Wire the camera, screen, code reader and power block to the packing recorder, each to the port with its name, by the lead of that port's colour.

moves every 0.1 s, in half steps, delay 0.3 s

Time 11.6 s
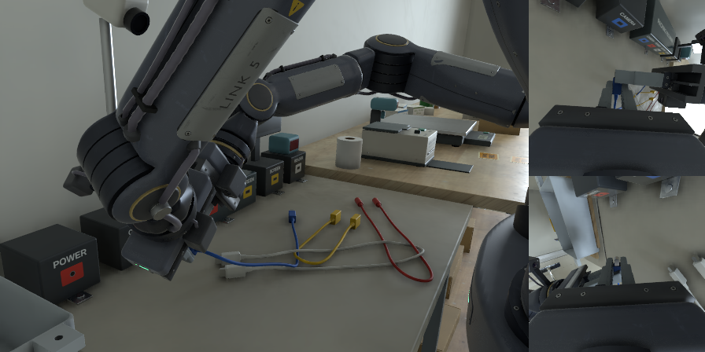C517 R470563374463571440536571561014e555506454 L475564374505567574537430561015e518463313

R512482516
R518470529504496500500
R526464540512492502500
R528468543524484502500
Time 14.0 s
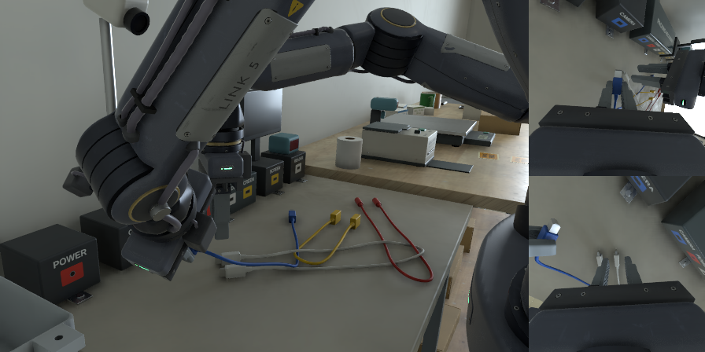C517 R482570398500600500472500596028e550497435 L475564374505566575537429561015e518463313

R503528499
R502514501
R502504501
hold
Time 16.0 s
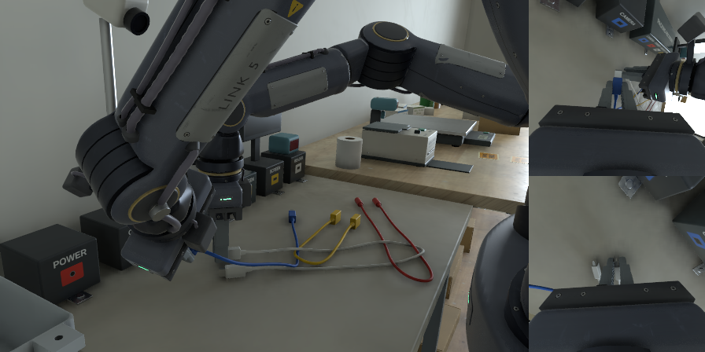C517 R482578399500600500476500597010e549500438 L475564374505566575537429560015e518463313

R527482595500570500500e537478557 L499500506495500504500
R530486597501574498500 L493500512489500508500
R541490599500576500500 L486502522479500513500
R552494596500576500500 L479504529470500520500
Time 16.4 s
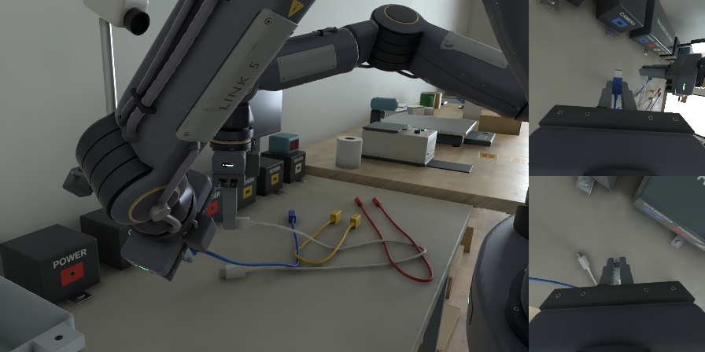C517 R486570413500600499510501600010e557493448 L475564374505567574537430561015e518463313

R563498593500576500500 L474506534464500523500
R570500588500576500500e564468550 L471508534461498524500
R574500585500576500500e569468545 L473514535461498524500
R576502582500576500500e567468536 L479520537461500524500
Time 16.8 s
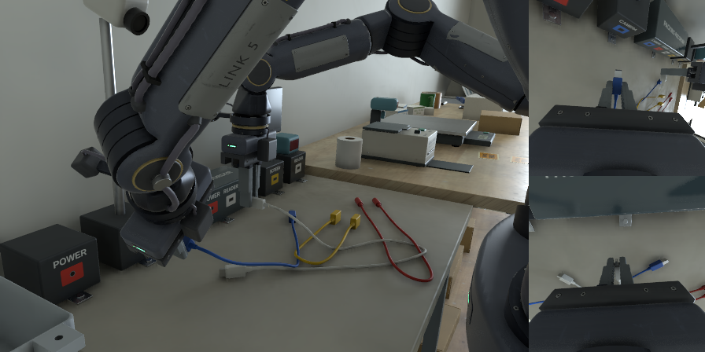C517 R493569431500600500555500583010e565488457 L472565378499576565543442569015e520461318

R584506575498578499500e569464528 L483532534461500524500
R590510564498574499500e568464522 L487536532464500523500
R594514557501574498500e569464516 L488536530469500519500
R591518551501570498500 L485526526476500514500
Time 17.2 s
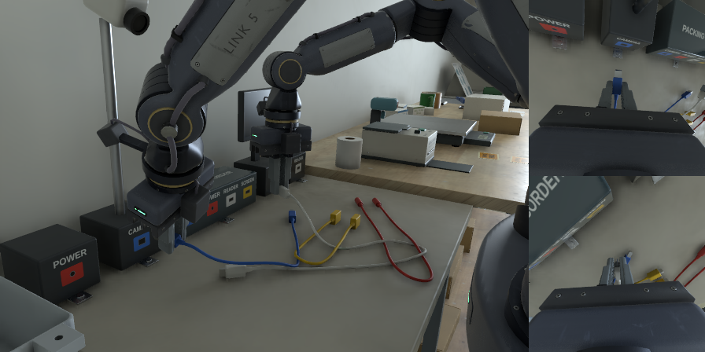C517 R508569449499600500591501542010e579480466 L466568385485590541550471582015e523458336

R573522537500558500500 L486514517486500508500
R554528526500542500500 L488506509
R533532514500526500500 L494502503499500502500
R517534507500514500500
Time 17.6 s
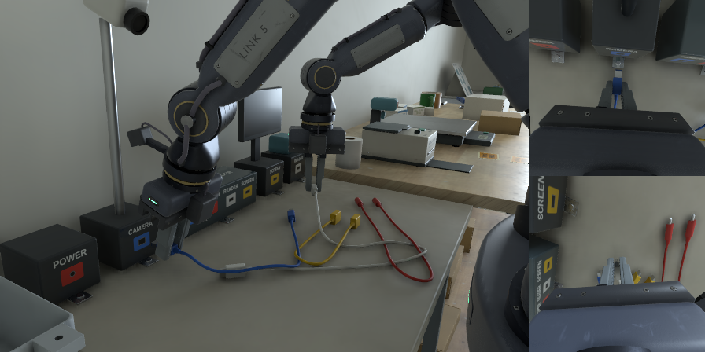C517 R529573463500600500599500484010e596471469 L463576392471594519552498585015e529463361

R507528504500506500500
R504518500
R503508499500502500500
hold
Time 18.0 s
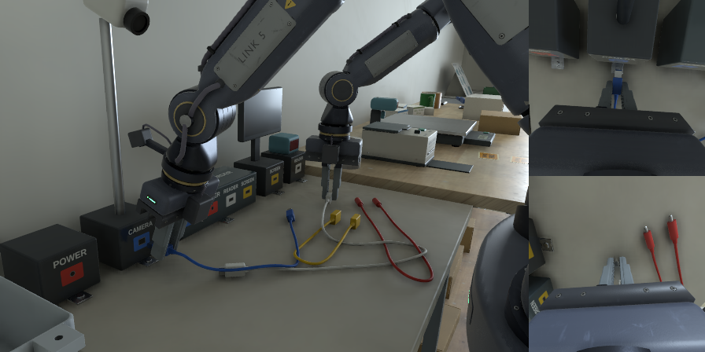C517 R535580466500600499595500468010e596472470 L461576394470594518552500585015e529464362

hold
hold
hold
L500498496
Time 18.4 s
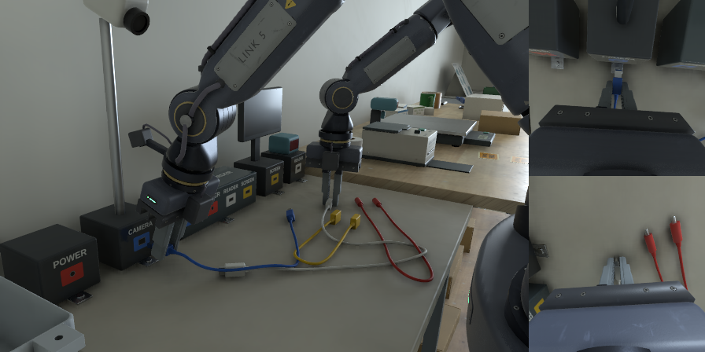C517 R535582466500600499594500467010e596473471 L461576393470594518552500585015e529464362

R499498497
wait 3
L494498503
L487498507498500499500
L481500510
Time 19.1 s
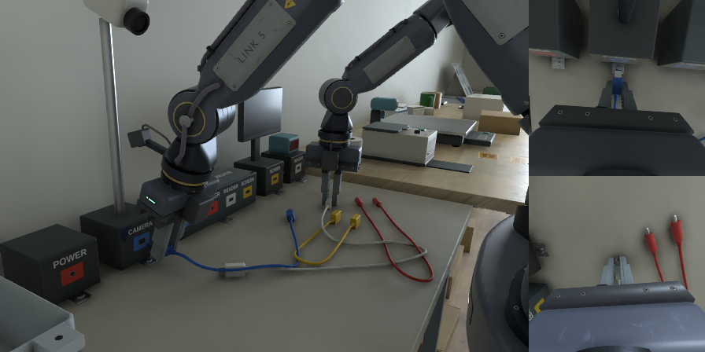C517 R535582466500600499594500467010e596473470 L461576393470594518552500585015e529464362

L481500510
L481498510
L483498509
R501500498 L477498512
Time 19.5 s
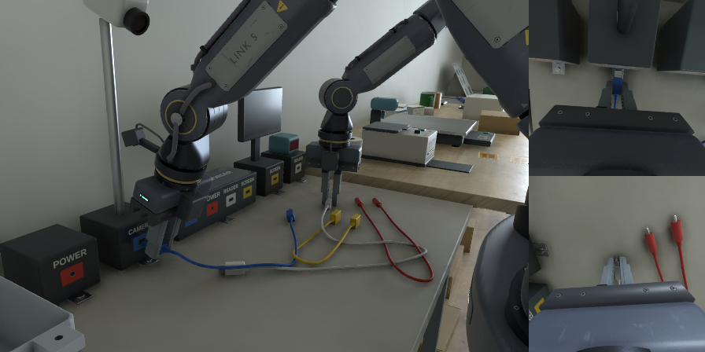C517 R535582466500600499594500467010e596473470 L458576395471594517552501585015e527466364

L481500510
L483500509
hold
hold
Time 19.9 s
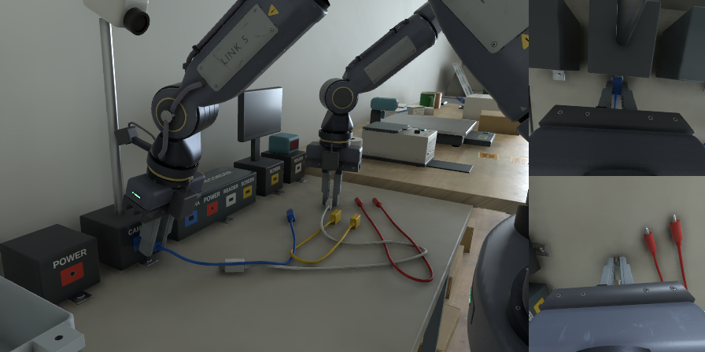C517 R535582466500600499594500467010e595473471 L456576396472595517552500585015e526468365

hold
hold
L498500499
L505500496e504496500
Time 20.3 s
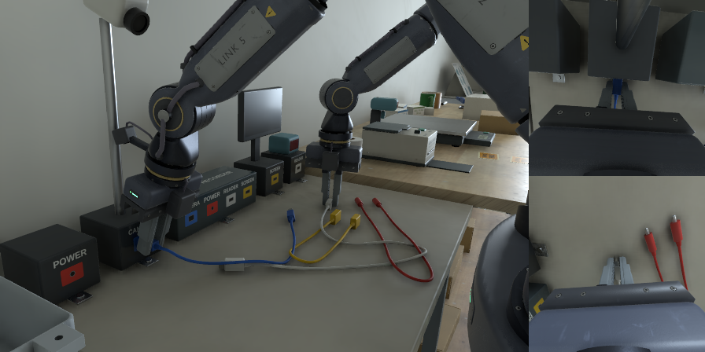C517 R535582466500600499594500467010e595473471 L455576397472595517552500585015e526468365

Le503496502
hold
hold
hold
R502498497500500500520 L505498496500502500513
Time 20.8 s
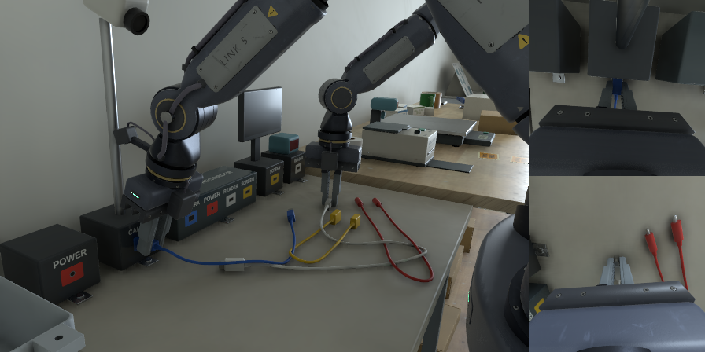C517 R535582466500600499594500467010e595473471 L455576397471594517552501585015e526468365

hold
hold
hold
hold
hold
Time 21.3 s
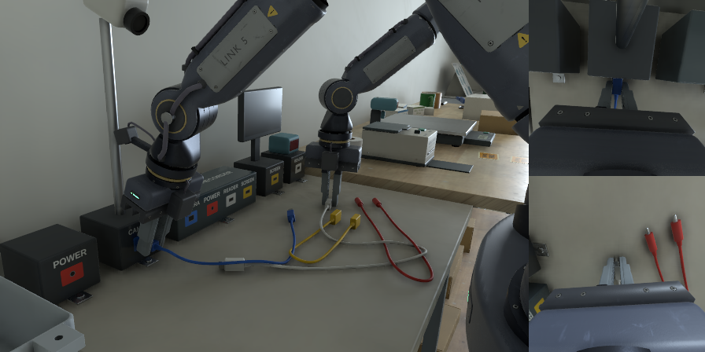C517 R535582466500600499594500467012e595473470 L455576396471594517552501585028e526467364

R503492499 L504494497
R506480497 L511482492
R513458498501494503500 L525466491500504500500
R520434502500486504500e550472493 L545454498496510500500
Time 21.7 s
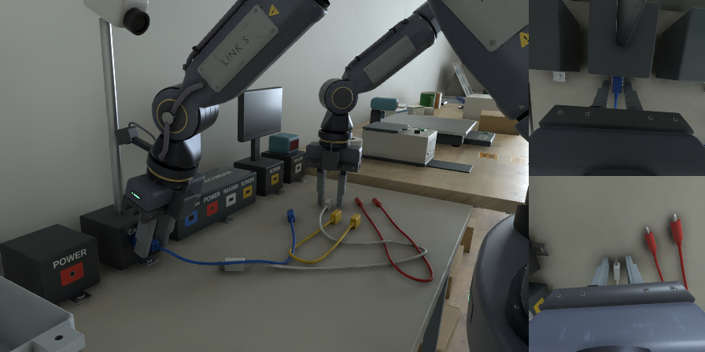C517 R535582466500600499594500467030e596473470 L456576396471594517553501585028e526467364

R528414511498472508503e572466495 L567452512491520500500
R537404523496458511500e588462490 L588458531487532499500
R541394532496446516505e599460482 L603466546483544497500
R543394538496438519500e599466475 L609472555480552495500
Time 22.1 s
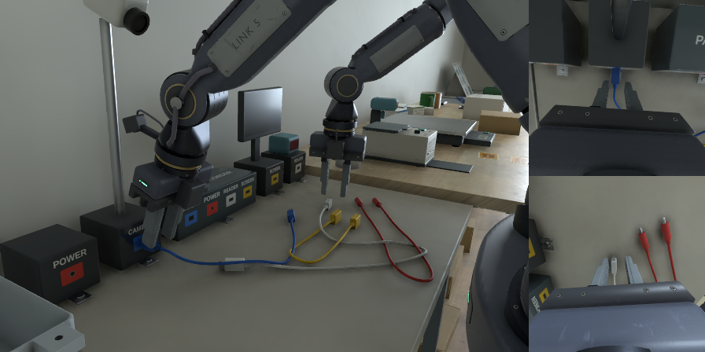C517 R538572466498600499596502473030e606467469 L462569396472594517557502582028e534460362

R544398541500434521506e591470469 L611476560480554495500
R545406542501434523500 L611476560482554495500
R546416540502432524500 L609482559484554496500
R545424542506430526500 L611492560485554494500e540498518
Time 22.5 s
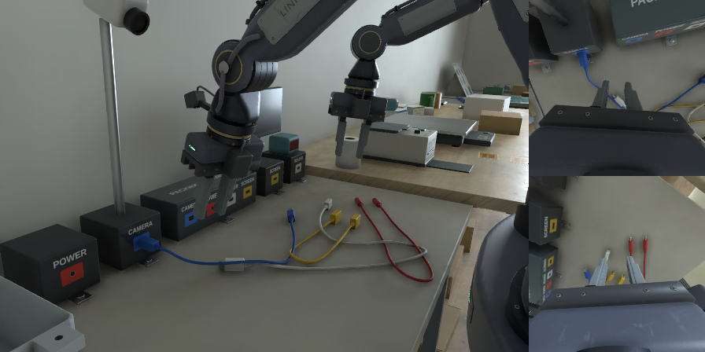C517 R546550473487599494598514512036e626459463 L483562406479597513580510559028e547455364

R545432542510432526500 L613506561485554494500e535506527
R545440539510438526500 L609516559486554492500e526512531
R537450532509448521500 L610524557489554491500
R525464521507462516500 L612526558490554490500
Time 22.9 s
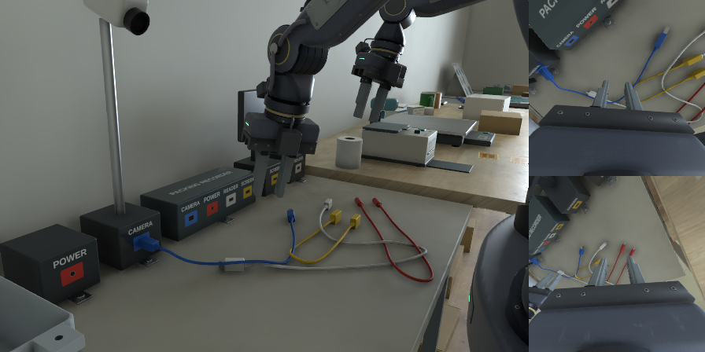C517 R555533482474596487578529556036e639454455 L506559419486599508597512523028e556454367

R515480511506478510500 L608526556492554491500
R508492502503490504500 L600524554493550492500
R501496498 L586522546495542493500
R499498497 L560514532497530494500
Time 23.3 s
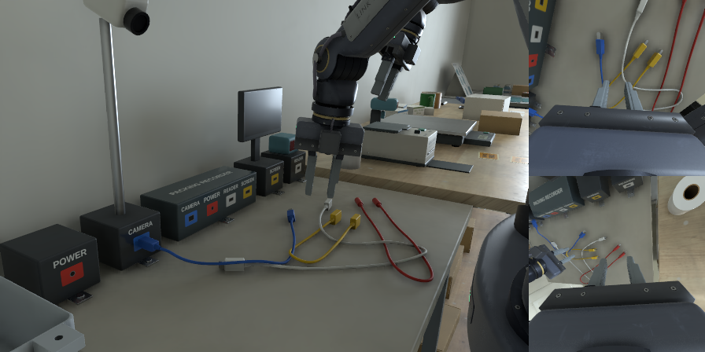C517 R562524489465592483551534579036e642452451 L529564431494600503598506483028e559458374

L536506518498518495500
L514502503
hold
hold
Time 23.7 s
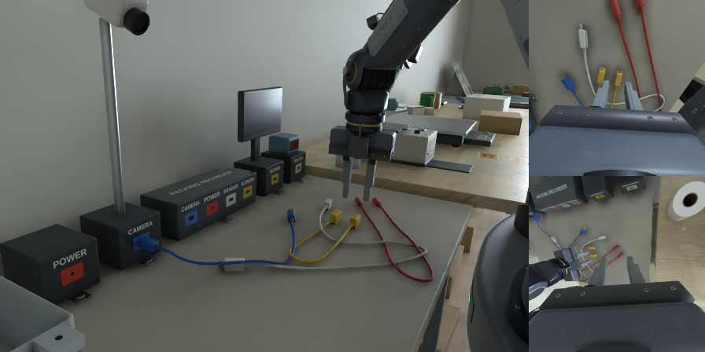C517 R562524489465592482548534581036e642452451 L545569440500600500590500457028e561462380

hold
L498514499500504500500
L496530503500508500500
L496546503501508503500
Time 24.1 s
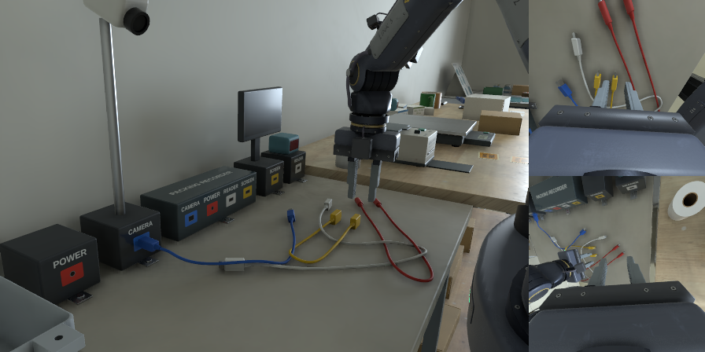C517 R562524489465592482548534581036e642452451 L545569441500600500590500456028e561462380

L498550503501506503500e500526528
L500542500500504500500e501522523
L499528497
L499514497
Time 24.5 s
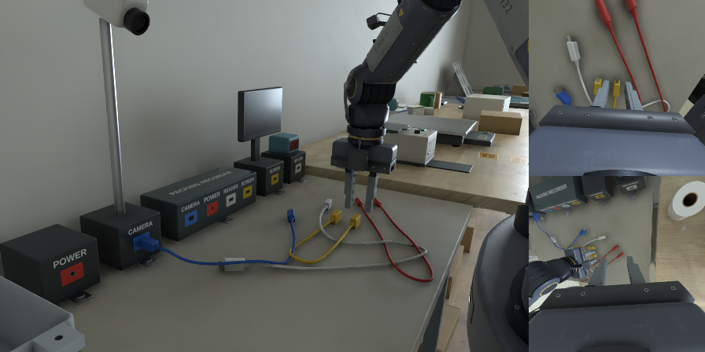C517 R562524489465592482549534581036e642452451 L545577442499600500587501451028e560467385

hold
hold
L502498497500500500472
hold
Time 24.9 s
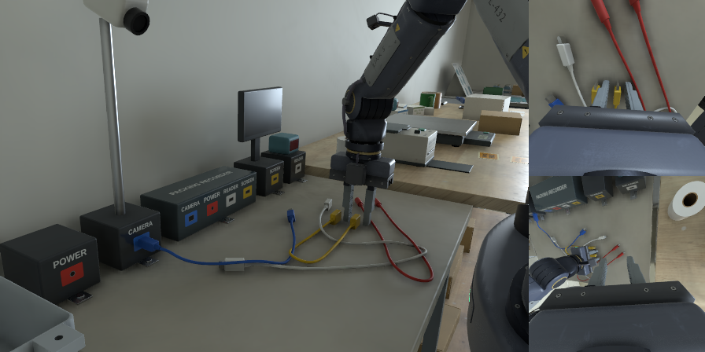C517 R562524489465592482549534581036e642452451 L545581442500600500587500451028e560469387

hold
hold
hold
hold
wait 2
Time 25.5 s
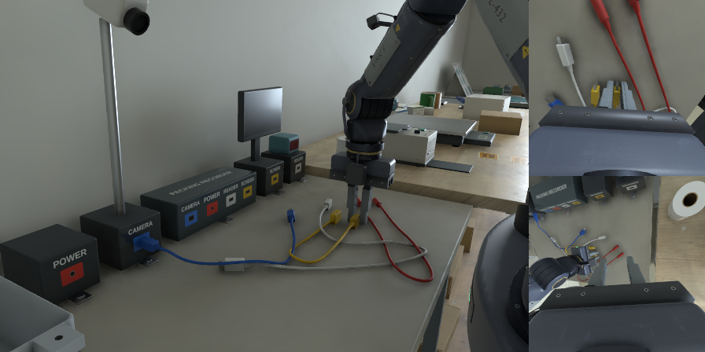C517 R562524489465592482549534581036e642452451 L545581442500600500587500451011e560469387

R492502489498502503500 L501486498
R482506479497502505500 L499470497502498501500
R466514463492502509500 L494446499505490498500
R452520450489502512500 L488430498508480493500
R443524443487504515500 L478420499514464487500
R442524440487504515500 L468422500520450481500
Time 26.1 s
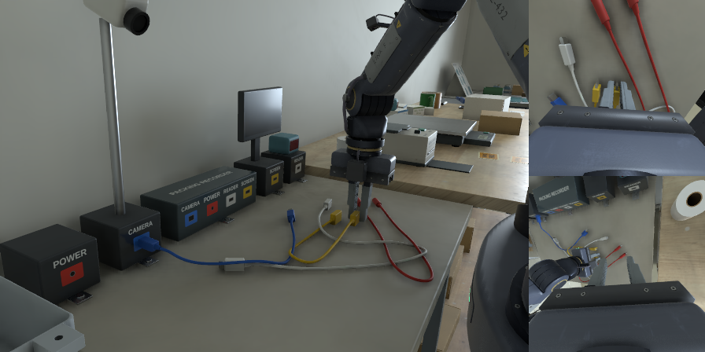C517 R561525488463591482549536580036e642452451 L545579442500600500587500451011e560467385

R442524440487504515500e497522533 L460432503522442478500
R440526439484504516500 L451440505522436473500
R442526440484504516500 L447454509520436468500
R442524440486504517500 L443466512518438464500
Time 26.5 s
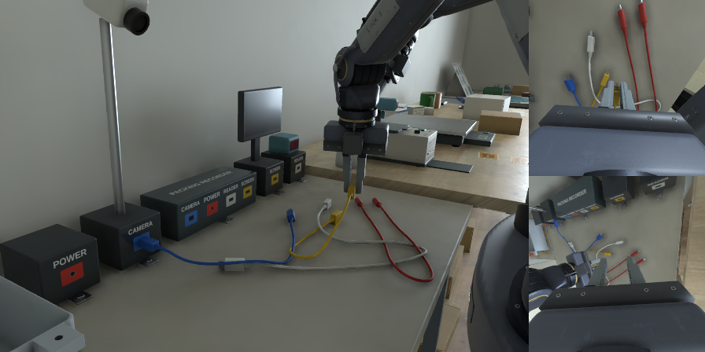C517 R548530475453584474546549574036e641456457 L539562442508599513597495478011e554458372

R440524439486504517500 L438476513517438461500e446508481
R439526441485504514500 L438486513515440458500e445516487
R439532445489502512500 L438498513513444457500
R438542447491502508500 L437508510510444453500
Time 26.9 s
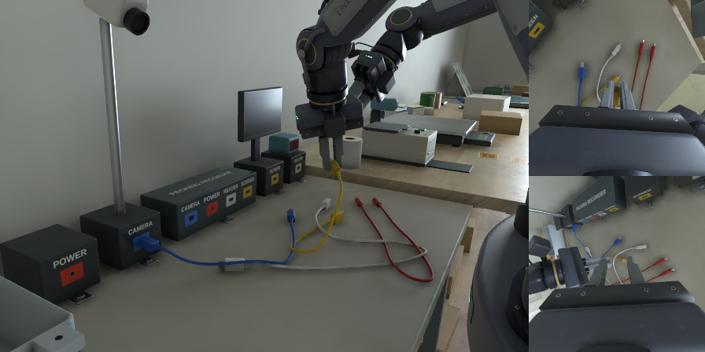C517 R535536463443575466541562567036e638461465 L528553445520592533594472521011e544457365

R441548453494502506500 L441516508509450452500
R446552458498500503500 L446516506508456457500
R456544468 L459514504505468466500
R471528479 L474508501504478477500
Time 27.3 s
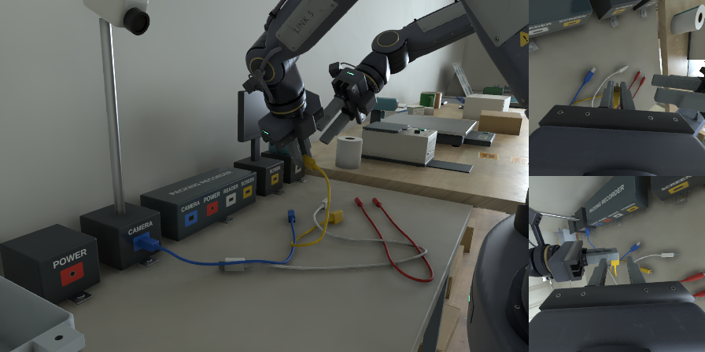C517 R524542454437568462538570561036e631468473 L516553447530582549569446549011e534461364

R487512490 L490504501502490488500
hold
L501498498
hold
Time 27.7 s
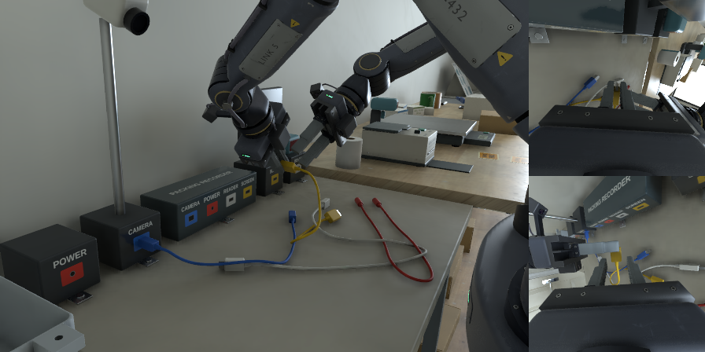C517 R514552447436566461537571560036e618474478 L506556449536571561537429560011e524468363

R501500498
R493506492
R486514488
R481520485
R483520486
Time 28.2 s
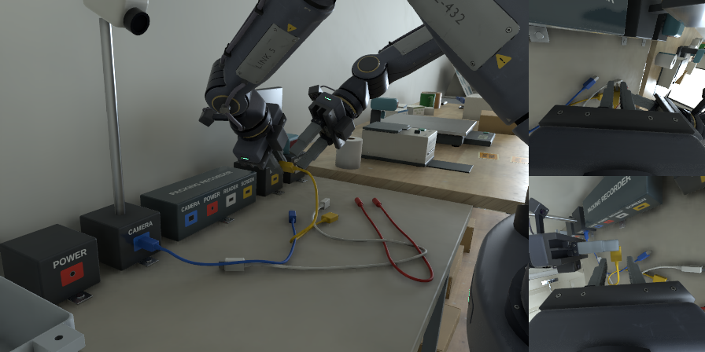C517 R514552447436566461537571560036e618474478 L506556449537570561537429560011e524469363

R490510490
hold
hold
R501498498500500500464
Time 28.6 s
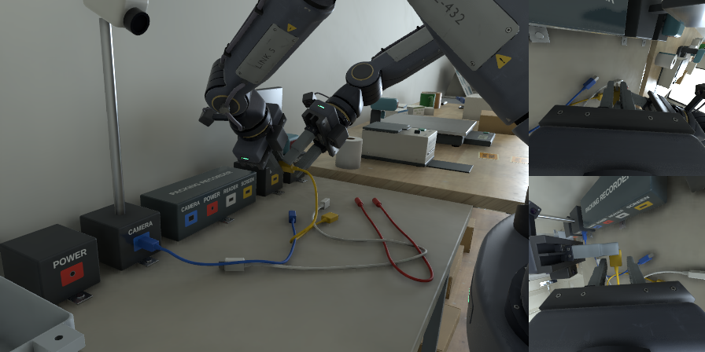C517 R510557444436566461537571560036e613476479 L506557449537571561537429560011e524469363

hold
hold
hold
hold
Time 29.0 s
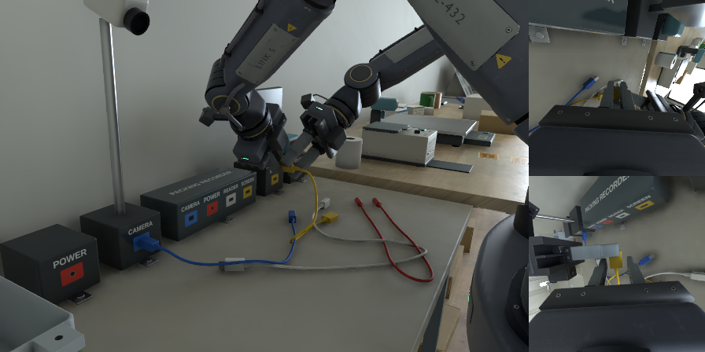C517 R510557444436566461537571560029e613476479 L506556449537571561537429560011e524469363

hold
hold
hold
L500498496500500500515
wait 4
L501498498
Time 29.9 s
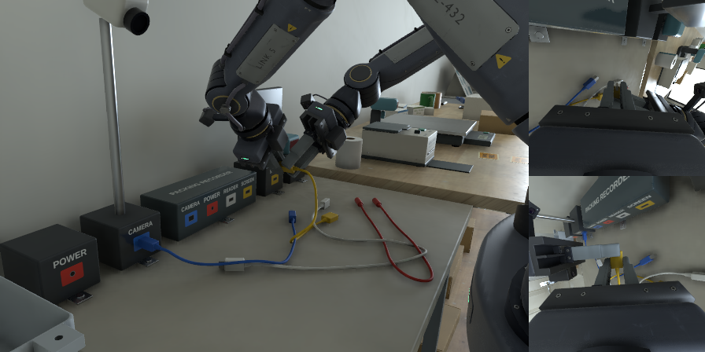C517 R510557444436566461537571560021e613476479 L506557449537571561537429560011e524469363

L498490492
L491478479
R499502502506500497500 L484462452495504504500
R494508510519502490500 L477452418487510511500
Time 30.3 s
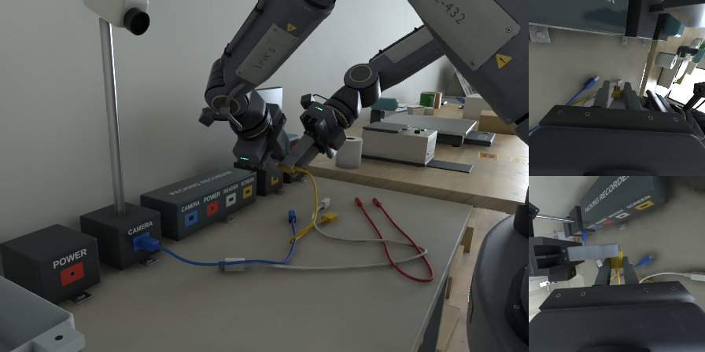C517 R510557444436566461537571560021e613476479 L506556449537571561537429560026e524468363

R486516520533502482500e444448441 L479454394478520519500
R482522529547500474500e425444421 L486468378470528525500
R480534535554500466500e406450406 L493480386468530524500
R478546536559502464500e389464392 L495488410473526519500
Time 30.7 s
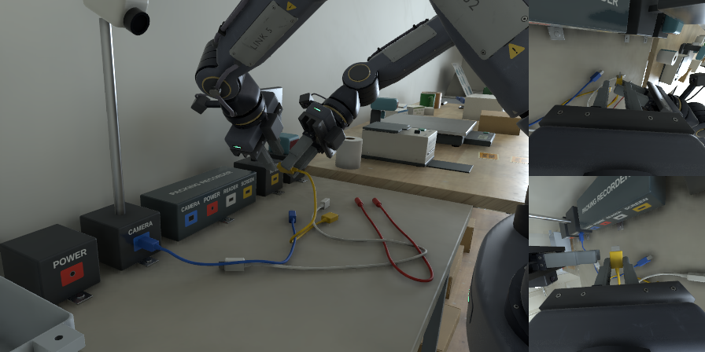C517 R509558445438570465539566564021e610473476 L503550440536574557541433562026e526463357

R478556531555502467500 L497494443482518511500
R476560523548500472500 L501496470490510506500
R480550516534500480500
R485532510520500488500
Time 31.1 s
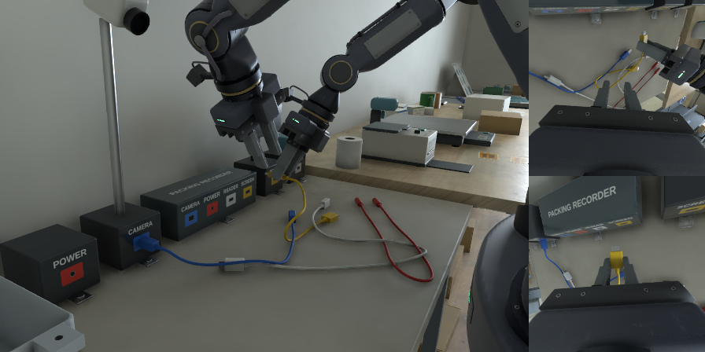C517 R504567453458591498551525583021e586463453 L500545416531589532564455563026e534455350

R492516507
R496504503501500498500
hold
hold
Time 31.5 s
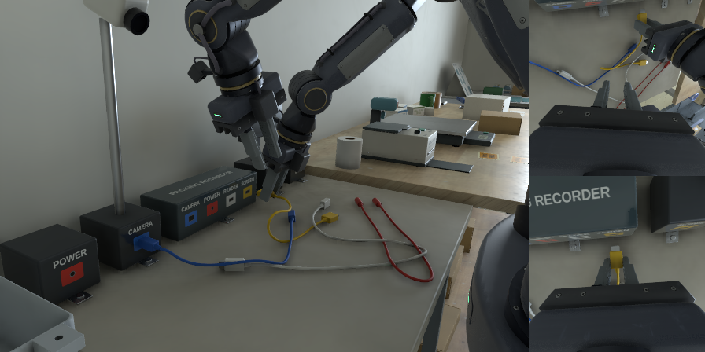C517 R500575456470594518552500585021e574466444 L500545414531591529566458563026e534455350

R495500502
R487498507
R483498509
R483498509
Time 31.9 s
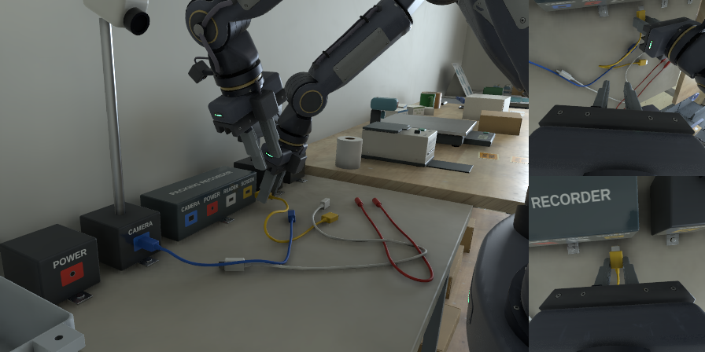C517 R499576456471594518552500585021e574467444 L500545414531591529566458563026e534455350

R483498509
R485498510
R482500511
R480500512 L500500500
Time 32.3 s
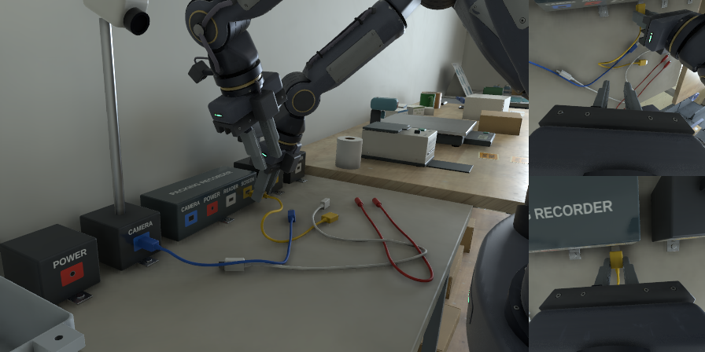C517 R496576458471594518552500585021e572469445 L500545414531591529566458563026e534455350

hold
hold
R496500503
R506500497
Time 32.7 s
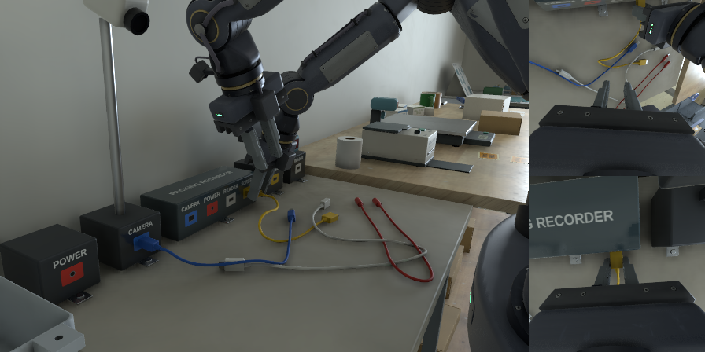C517 R494576459472594517552500585021e571471446 L500545414530591529566458562026e534455351

R507500495
hold
hold
hold
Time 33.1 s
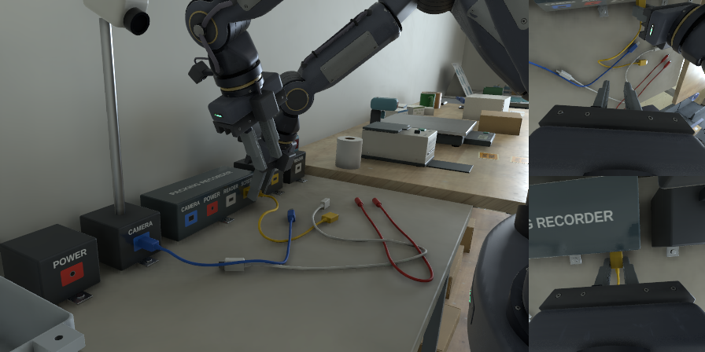C517 R494576459471594518552500585021e572470446 L500545414531591529566458563026e534455350

R503498499500500500500
hold
hold
hold
R503498499
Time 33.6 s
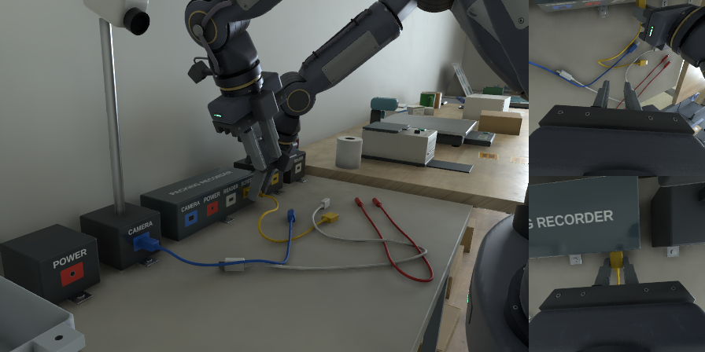C517 R494576459470594518552500585021e572470445 L500545414531591529566458563026e534455350

hold
hold
hold
R503498499500500500513
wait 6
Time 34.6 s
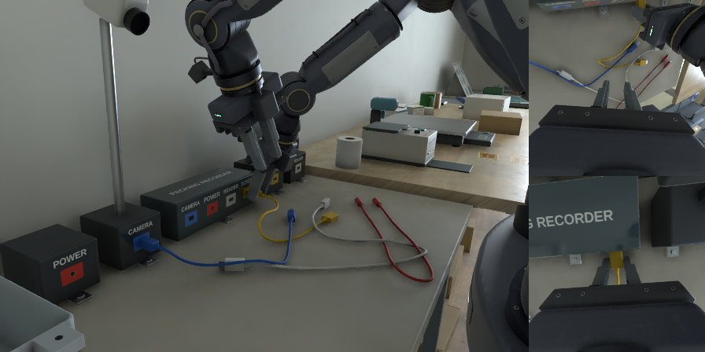C517 R494576459470594518552500585034e572470446 L500545414531591529566458562026e534455350

R507490495
R518478489 L503498499500500500503
R532456488498500499500 L507502508500506504500
R548434492496500500500 L512506523499514511504
R563416506493500501500 L521514548497530521500
R577408518487500502497 L528522573494546531500
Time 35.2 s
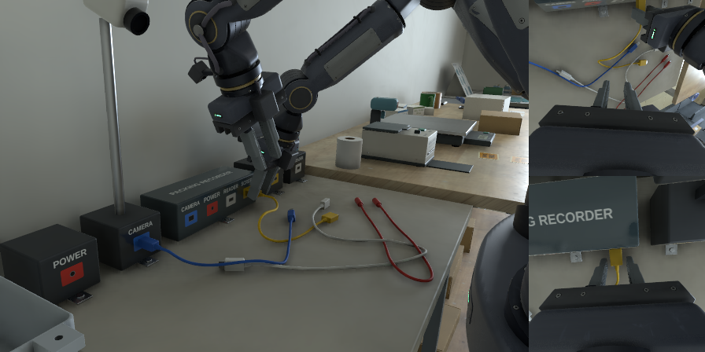C517 R497573458471594518552500585034e576466445 L500545414531591529566458562026e534455351

R586402530485498503500 L534540590491556536500
R588402536483498502500 L537556594487560536500
R590408537483498502500 L533570588487556532500
R594412537483500502500 L531578579485554526500
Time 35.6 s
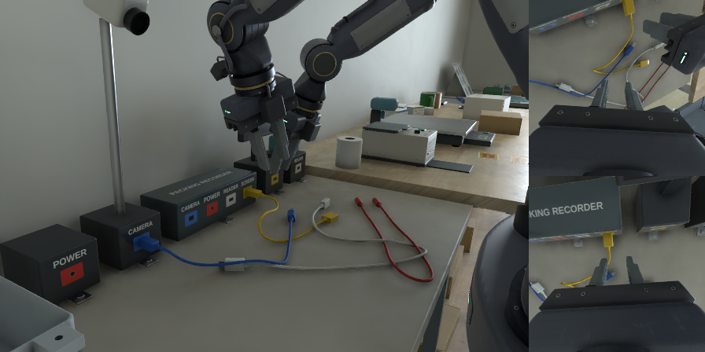C517 R508558459470594513552505585034e590458448 L503548423523595521582469548030e537457358

R600422538481500501500 L525568562488542521500
R605434541480498503500 L516550541492530514500
R611444544480498503500 L508528523495518509500
R608452540480498503500 L503510506
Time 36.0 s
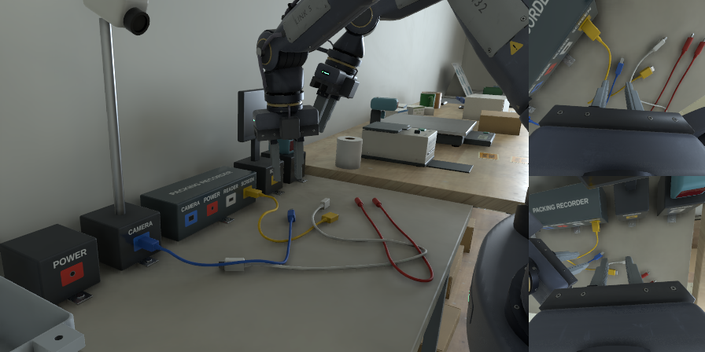C517 R529537468467594500551517584031e620450449 L511564444505600504600495508030e543471382

R587462533483498502500
R562472524488498500500
R536484513493500501500
L501498498
